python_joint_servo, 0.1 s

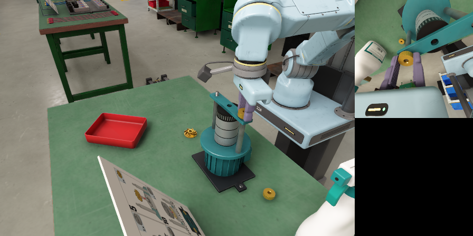R joints -60 49 -71 69 10 111 159, 573 268 1057, -1 0 -100, -30 -95 0, 28. Torso joints 453. Camera 901 626 1364, -33 -74 -58, -90 43 -2
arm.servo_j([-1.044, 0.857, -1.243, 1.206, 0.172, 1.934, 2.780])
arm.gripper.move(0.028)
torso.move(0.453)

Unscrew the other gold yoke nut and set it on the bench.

arm.servo_j([-1.035, 0.847, -1.218, 1.201, 0.162, 1.922, 2.727])
arm.gripper.move(0.000)
